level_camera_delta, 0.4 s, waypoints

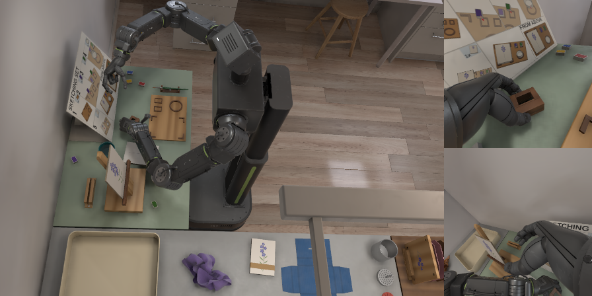R -218 1312 884, 35 51 -78, -93 25 -26, 45, tips 12 10 105, 20 68 105, 5 68 106, -8 34 55, -18 33 50. L -194 1687 945, 18 89 42, 92 0 -39, 38, tips 12 -13 105, 20 -63 105, 5 -63 105, -8 -35 49, -18 -34 44. Base. Camera 1712, 13 89 44, 99 -14 0

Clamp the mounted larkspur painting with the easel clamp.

R499499500500500500499t500500500i500500500l501500500 L490430480501506508486t501484497i499508499m500507498r500499499l500500500 B500500500
